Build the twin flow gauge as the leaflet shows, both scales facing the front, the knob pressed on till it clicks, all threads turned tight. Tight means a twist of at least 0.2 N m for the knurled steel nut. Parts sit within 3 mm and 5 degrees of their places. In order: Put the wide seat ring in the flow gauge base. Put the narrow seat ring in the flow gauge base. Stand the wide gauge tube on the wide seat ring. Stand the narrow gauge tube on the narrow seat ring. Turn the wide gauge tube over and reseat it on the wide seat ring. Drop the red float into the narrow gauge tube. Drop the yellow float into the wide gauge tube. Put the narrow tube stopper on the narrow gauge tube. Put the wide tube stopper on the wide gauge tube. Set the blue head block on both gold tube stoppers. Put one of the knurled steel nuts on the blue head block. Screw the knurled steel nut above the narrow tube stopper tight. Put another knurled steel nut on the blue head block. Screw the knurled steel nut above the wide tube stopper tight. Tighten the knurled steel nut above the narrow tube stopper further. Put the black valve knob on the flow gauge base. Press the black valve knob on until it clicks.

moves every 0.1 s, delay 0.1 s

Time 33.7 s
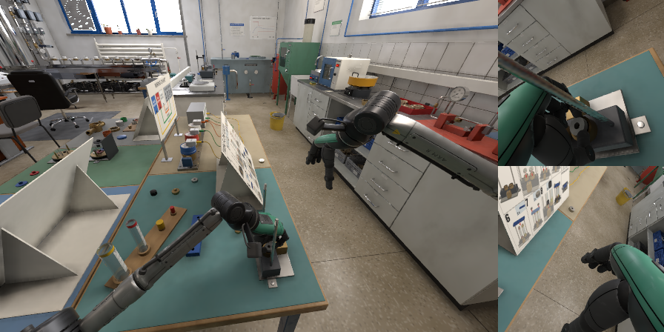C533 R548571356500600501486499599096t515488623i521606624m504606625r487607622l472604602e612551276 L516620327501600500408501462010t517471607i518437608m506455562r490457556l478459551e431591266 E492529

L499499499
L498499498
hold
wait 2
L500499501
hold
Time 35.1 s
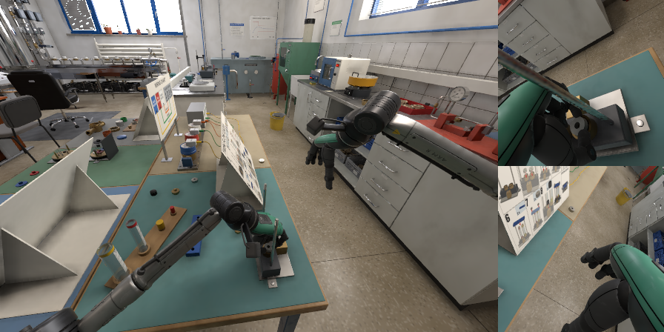C533 R548571356500600501486499599096t515488623i523605624m505606625r487567616l474580609e612551276 L515620327501600500408501462010t518470606i518437608m506455562r490457556l478459551e431591265 E492529

Rr502473451l505458452
Rr501495473l502486464
Rl500500482
Rr500501497l500501495
Rr500500498l500501497
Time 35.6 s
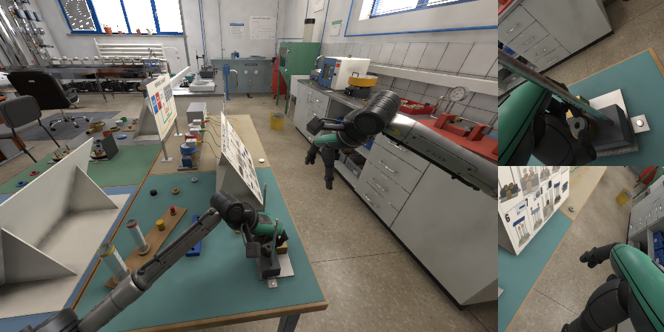C533 R548571356500600501486499599096t515488623i524605624m506606625r490540567l478538561e612551276 L515620327501600500408501462010t518470606i518437608m506455562r490457556l478459551e431591265 E492529

R499501499499500501500r500500499
R496502498498500503500l501500499
R494503498497500506500
R492504497496501509500e502499498
R489505495494501511500e503498497 Lt498496498i501508496
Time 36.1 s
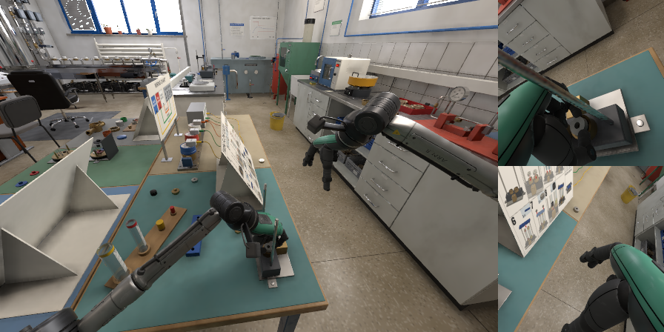C533 R546572354491600496486502599096t515488623i524605624m506606625r490540566l479539560e612551276 L515620327501600500408501462010t518470606i518437608m506455562r490457556l478459551e431591265 E492529

R487505494493501514500e502499497
R485504494491502516500e502499497
R483503493490504519500e502500497
R482500493488505522500e503500496
R481498493487506524500e503499496
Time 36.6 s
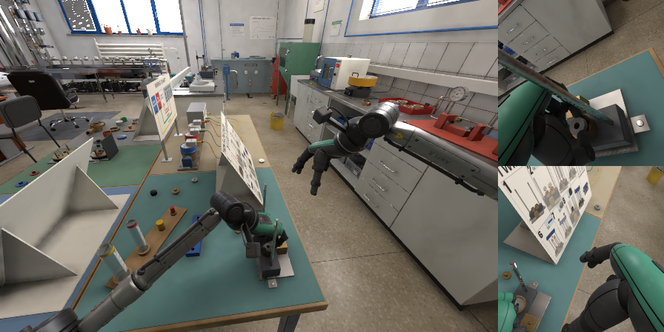C533 R536574350460590481488516598096t515488623i524605624m506606625r490540566l479539560e613551274 L515620327501600500408501462010t517471607i518437608m506455562r490457556l478459551e431591265 E492529

R479494494485508526500e503499496
R476490493482510529500e502500497
R474485493478512532500e501503497
R471481494474513534500e500505498
R469477495470514536500e499507499
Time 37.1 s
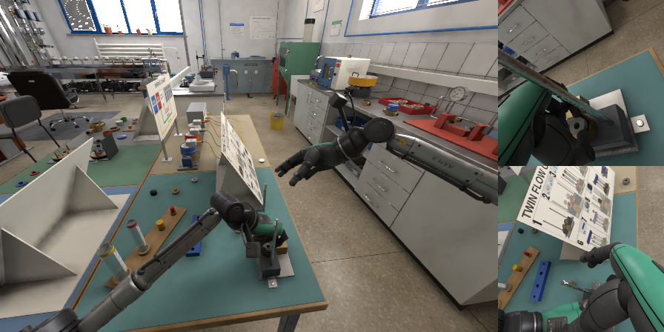C533 R521566346416544467489546588096t515488623i524605624m506606625r490540566l479539560e614552273 L515620327501600500408501462010t517471607i518437608m506455562r490457556l478459551e431591265 E492529

R469475496464515537500e498508500
R472473499458515538500e497511500
R478473505453515539500e496511501
R485477511449515538500e496511501
R492484517446514537500e495512501
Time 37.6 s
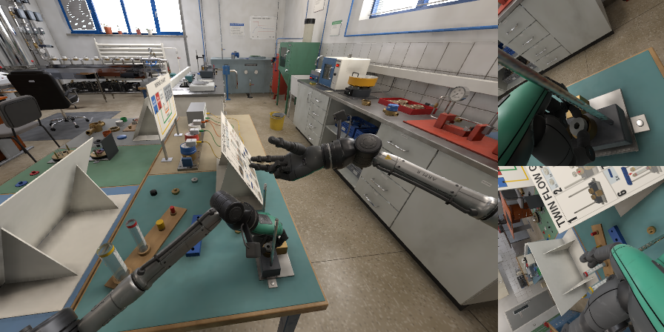C533 R507549349409459495461583539096t515488623i524605624m506606625r490540566l479539560e612557273 L515620327501600500408501462010t517471607i518437608m506455562r490457556l478459551e431591265 E492529

R498493523443513537500e495513500
R503499527442512537500e495512500
R508501529443512536500e496510500
R513495530447512535500e498505500
R518484529453513533500e500499501
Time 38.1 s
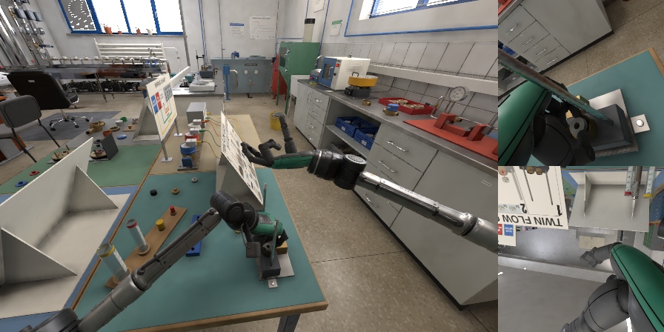C533 R512546366455446571413544477096t515488623i524605624m506606625r490540566l479539560e610562273 L515620327501600500408501462010t517471607i518437608m506455562r490457556l478459551e431591265 E492529

R522474526458513531500e502493501
R523470519461512528500
R520470511463511526500
R518477504463509524500
R516487499462508522500e504488500
